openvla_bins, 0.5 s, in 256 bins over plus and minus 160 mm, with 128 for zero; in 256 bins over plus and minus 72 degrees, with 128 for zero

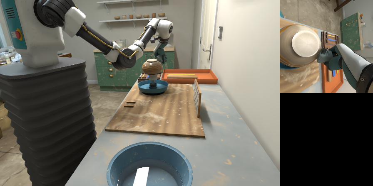R 149 -197 1123, 41 84 36, -58 -7 81, 0, tips 16 46 121, 22 59 125, 4 56 125, -13 51 122, -28 54 109. Base. Camera 412, -5 -93 -36

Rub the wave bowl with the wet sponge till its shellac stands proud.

113 117 130 132 118 118 0 128 128 128 128 128 128 128 128 128 128 128 128 128 128 128 128 128 128
